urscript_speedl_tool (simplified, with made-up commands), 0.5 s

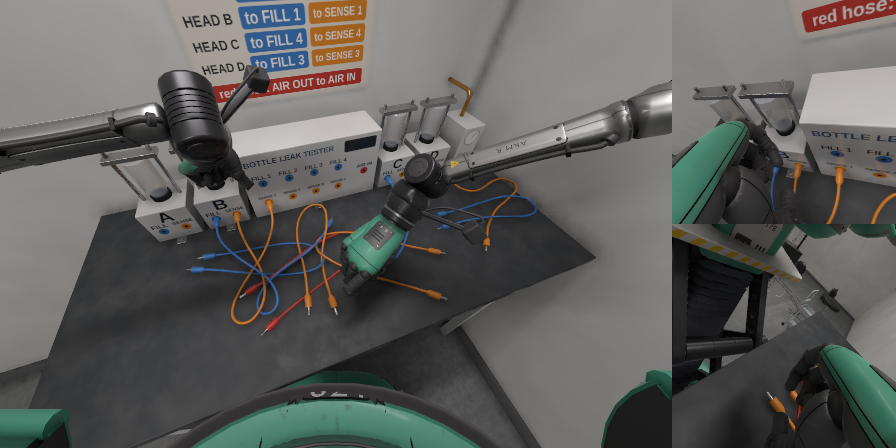R 51 410 183, -12 99 -11, -75 -16 -64, 14, tips 17 27 106, 17 67 108, 6 44 74, -10 40 66, -21 39 60. L -193 300 350, 16 96 22, 82 0 -57, 14, tips 17 -27 107, 17 -67 108, 6 -44 74, -10 -40 66, -21 -39 59. Base. Head 0 47. Camera 1348, 0 78 63, 100 0 0

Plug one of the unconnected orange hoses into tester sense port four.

right: speedl(in_tool([0.120, -0.195, 0.069, 0.38, 0.57, -0.69]), a=5)
right: rq_move(219)
right: set_thumb([0.000, 0.000, 0.000])
right: set_index([0.000, 0.000, 0.000])
right: set_middle([0.000, 0.000, 0.000])
right: set_ring([0.000, 0.000, 0.000])
right: set_little([0.000, 0.000, 0.000])
left: speedl(in_tool([0.000, 0.000, 0.000, 0.00, 0.00, 0.00]), a=5)
left: rq_move(218)
left: set_thumb([0.000, 0.000, 0.000])
left: set_index([0.000, 0.000, 0.000])
left: set_middle([0.000, 0.000, 0.000])
left: set_ring([0.000, 0.000, 0.000])
left: set_little([0.000, 0.000, 0.000])
set_base([0.000, 0.000, 0.000])
set_head([0.00, 0.00])
